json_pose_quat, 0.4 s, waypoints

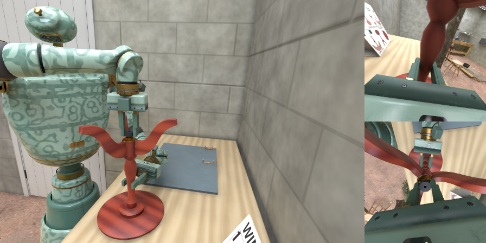R 496 50 305, 0 0 -100, 74 67 0, 27. L 500 42 125, 37 -93 0, -93 -37 1, 27. Base. Camera 993 -247 505, -65 71 -27, 73 69 4
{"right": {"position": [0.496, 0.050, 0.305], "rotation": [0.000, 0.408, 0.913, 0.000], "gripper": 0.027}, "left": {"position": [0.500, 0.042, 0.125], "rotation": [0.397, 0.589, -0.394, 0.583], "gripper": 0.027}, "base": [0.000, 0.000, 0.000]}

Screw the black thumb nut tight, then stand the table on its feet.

{"right": {"position": [0.497, 0.049, 0.305], "rotation": [0.000, 0.729, 0.685, 0.000], "gripper": 0.019}, "left": {"position": [0.499, 0.042, 0.124], "rotation": [0.395, 0.584, -0.397, 0.587], "gripper": 0.000}, "base": [0.000, 0.000, -0.001]}
